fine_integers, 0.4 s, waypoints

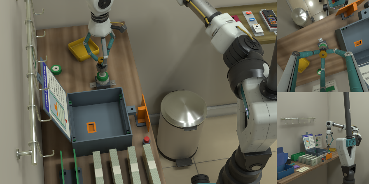R 544 -315 141, 0 0 -100, 70 71 0, 25, tips 0 -18 199, 17 10 199, -16 9 199. Base. Camera 495 790 1276, -5 -64 -77, -100 4 4
54390,-31450,14126,-11895,-29054,48,2496,0,-1803,19906,1686,1009,19897,-1647,939,19872,0,0,0

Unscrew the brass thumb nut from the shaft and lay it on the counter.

54430,-31489,14191,-3552,-31177,37,997,0,-1123,19736,789,441,19626,-830,482,19615,-1,-11,0
